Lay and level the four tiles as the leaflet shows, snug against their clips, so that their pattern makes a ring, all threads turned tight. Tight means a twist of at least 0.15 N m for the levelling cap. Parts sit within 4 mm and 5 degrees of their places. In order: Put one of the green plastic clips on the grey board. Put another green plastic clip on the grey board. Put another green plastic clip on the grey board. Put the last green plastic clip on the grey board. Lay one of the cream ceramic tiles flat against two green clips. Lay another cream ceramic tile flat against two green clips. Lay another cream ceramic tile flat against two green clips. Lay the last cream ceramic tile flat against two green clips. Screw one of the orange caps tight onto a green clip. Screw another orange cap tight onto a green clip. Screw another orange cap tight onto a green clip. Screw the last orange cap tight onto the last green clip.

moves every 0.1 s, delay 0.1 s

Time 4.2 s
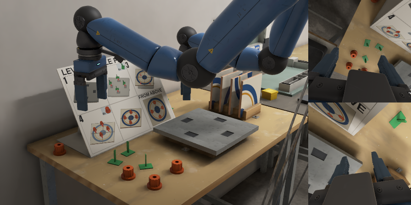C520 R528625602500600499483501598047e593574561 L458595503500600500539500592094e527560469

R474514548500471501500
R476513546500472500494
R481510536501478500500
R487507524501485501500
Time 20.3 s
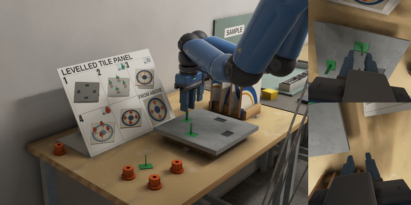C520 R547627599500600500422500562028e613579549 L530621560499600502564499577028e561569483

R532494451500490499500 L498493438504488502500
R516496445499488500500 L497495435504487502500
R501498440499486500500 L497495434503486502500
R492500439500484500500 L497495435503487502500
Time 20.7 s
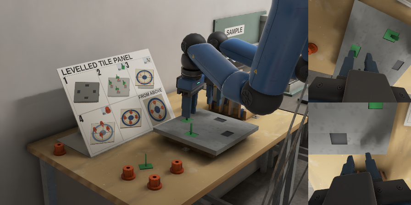C520 R557624576500600500412500548028e629578540 L529618533495600508549496587028e570578458

R489501438499484500500 L496495436503487503500
R489500437499485500500 L496495436502486503500
R489500436499485500500 L497495435502486503500
R488500437499484500500 L497495434502487504500
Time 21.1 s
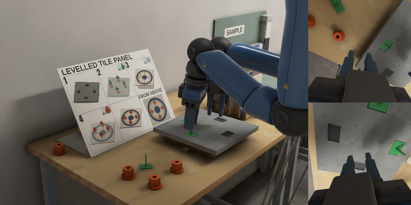C520 R553624549500600501403500526028e632578544 L528615505490599511530493595028e585578437

R485501440499485500500 L497495436502487504500
R473503449499487500500 L498496449501489503500
R459505460499489500500 L498498465501493502500
R448506469499491500500 L498499483500496501500
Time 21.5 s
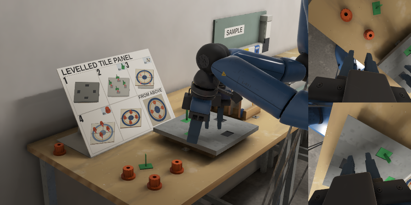C520 R544625525500600501400500505028e617579544 L527613481483598512514490599028e601574429

R442507474499491500500 L498500495
R440507475499491500500
R440507475499492500500
R441507475499492500500
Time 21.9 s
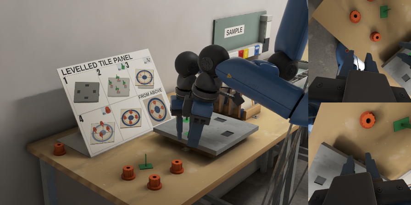C520 R519629513501600500400501491028e591574536 L526613478483598512512490599028e602574429

R444506476500492501500
R455504481500494501500 L501500500
R468503487500496501500
R483501494
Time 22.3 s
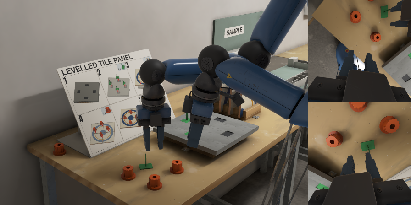C520 R497632504501600500402501481028e571564528 L527613478483598511512490599028e602574429

hold
R500500500
hold
hold
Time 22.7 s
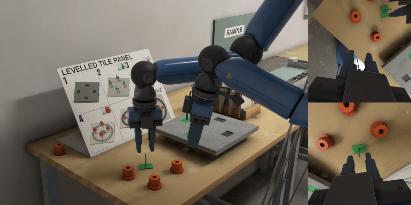C520 R495632503500600500402500480028e570563528 L527613478483598511512491599028e602574429

hold
hold
L499500500
hold
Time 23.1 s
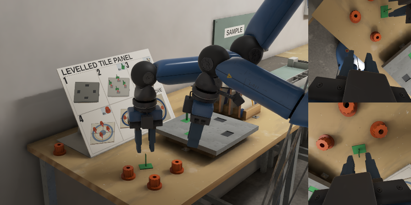C520 R495632503500600500402500480028e570563528 L527613478483598511512490599028e602574429

L500500500
hold
hold
R500506500500500500497
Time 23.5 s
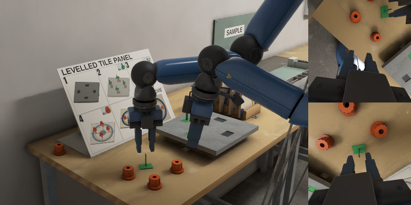C520 R495632503500600500402500480028e570563528 L526613478483598511512490599028e602574429

R501512500
R501518500
R501522500
R500516500499500500495
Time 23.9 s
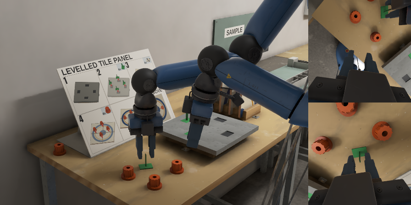C520 R495640503500600500402500480025e568562527 L526613478483598511512491599028e602574429

R500508499
R500503500
hold
hold
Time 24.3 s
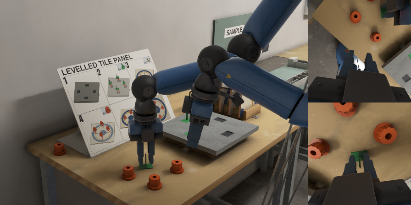C520 R495642503500600499402500480020e568561527 L526613478483598511512490599028e602574429

hold
hold
R500500500500500500480
hold
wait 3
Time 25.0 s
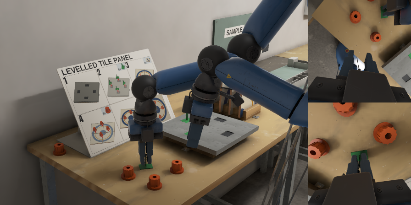C520 R495642503500600499402500480002e568561527 L526613478483598511512490599028e602574429

hold
R501498500
R504492502500498500500
R510485505500497500500
